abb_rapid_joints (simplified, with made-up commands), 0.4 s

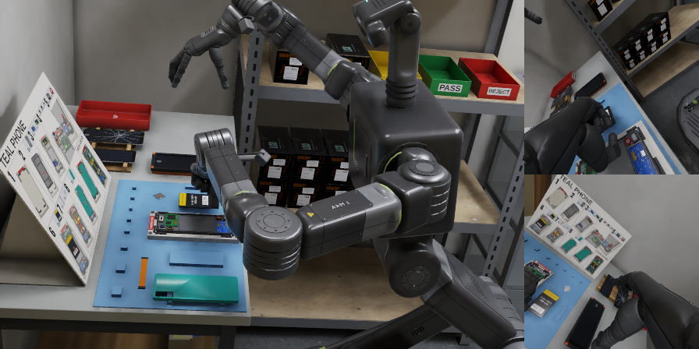R joints 120 57 -73 118 -96 97 -120, 451 -225 253, 0 0 -100, 100 0 0, 96, tips 15 -12 123, 21 106 124, 4 106 125, -13 107 122, -28 104 102. L joints 93 28 -84 107 96 -59 -16, 413 -36 43, 0 0 -100, 4 100 0, 4, tips 18 -33 106, 18 -61 108, 7 -43 74, -10 -40 66, -22 -39 59. Torso joints 194. Base. Camera 548 1324 886, -15 -86 -48, -99 11 11
T_ROB_R: MoveAbsJ [120.0,57.1,-73.4,118.1,-95.7,97.0,-120.5], v10, fine, tool0;
T_ROB_R: g_MoveTo 96.0;
T_ROB_R: Set_thumb [14.9,-12.0,123.1];
T_ROB_R: Set_index [21.1,105.6,124.2];
T_ROB_R: Set_middle [3.9,106.3,125.3];
T_ROB_R: Set_ring [-12.6,106.7,121.6];
T_ROB_R: Set_little [-28.2,104.4,102.2];
T_ROB_L: MoveAbsJ [92.8,28.3,-83.9,106.8,96.0,-58.6,-16.4], v10, fine, tool0;
T_ROB_L: g_MoveTo 4.0;
T_ROB_L: Set_thumb [17.7,-33.1,106.2];
T_ROB_L: Set_index [18.0,-60.6,108.1];
T_ROB_L: Set_middle [6.6,-43.5,73.5];
T_ROB_L: Set_ring [-9.6,-39.9,66.3];
T_ROB_L: Set_little [-21.7,-39.4,59.3];
Set_torso [193.5];
Set_base [0.0,0.0,0.0];

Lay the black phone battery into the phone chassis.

T_ROB_L: MoveAbsJ [92.8,28.4,-83.9,106.9,96.0,-58.6,-16.4], v10, fine, tool0;
T_ROB_L: g_MoveTo 7.7;
T_ROB_L: Set_thumb [17.7,-29.1,110.7];
T_ROB_L: Set_index [17.0,-66.2,114.6];
T_ROB_L: Set_middle [6.6,-43.7,73.1];
T_ROB_L: Set_ring [-10.0,-40.0,65.8];
T_ROB_L: Set_little [-21.5,-39.7,59.0];
Set_base [-0.1,0.0,0.0];
